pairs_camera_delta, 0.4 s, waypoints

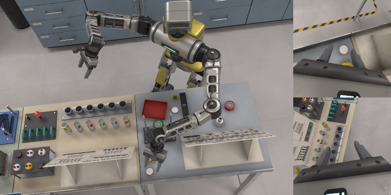R -340 -144 1627, -43 66 62, -49 -75 45, 74. L 28 361 1567, -16 85 50, -91 -33 26, 56. Base. Camera 1625, -8 -48 -88

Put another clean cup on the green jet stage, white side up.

R: position x=+0 y=+0 z=+0 | L: position x=-6 y=+25 z=+31 rotation rx=-0.8 ry=-0.5 rz=+0.4 | base forward=+0 left=+0 turn_left=+0.0
